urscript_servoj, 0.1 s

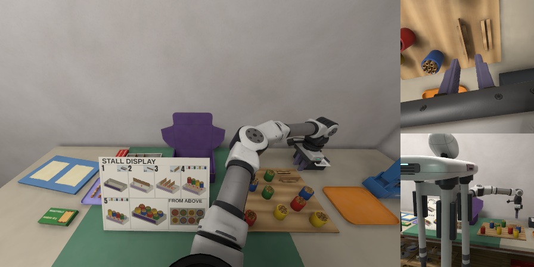R joints 18 102 104 59 73 85 16, 695 -476 974, 0 1 -100, 100 0 0, 25. Torso joints 674. Base. Camera 257 0 1482, 81 0 -58, 0 -100 0
servoj([0.3144, 1.7784, 1.8123, 1.0224, 1.2670, 1.4907, 0.2731])
rq_move(196)
set_torso([0.674])
set_base([0.000, 0.000, 0.0000])

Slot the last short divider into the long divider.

servoj([0.3183, 1.7735, 1.8146, 1.0198, 1.2695, 1.4866, 0.2720])
